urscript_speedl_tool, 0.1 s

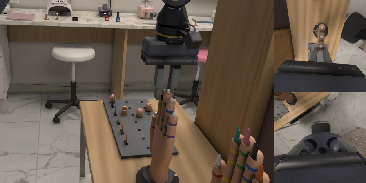R -202 50 373, 0 100 0, -18 0 -98, 110. L 84 276 618, 0 100 0, -97 0 -24, 18. Camera 493, 4 41 91, 100 -9 0

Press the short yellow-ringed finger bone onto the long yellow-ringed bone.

speedl(in_tool([-0.003, 0.002, -0.001, 0.00, 0.00, 0.00]), a=5) # right
rq_move(0) # right
speedl(in_tool([0.000, 0.005, 0.037, 0.00, 0.00, 0.00]), a=5) # left
rq_move(255) # left
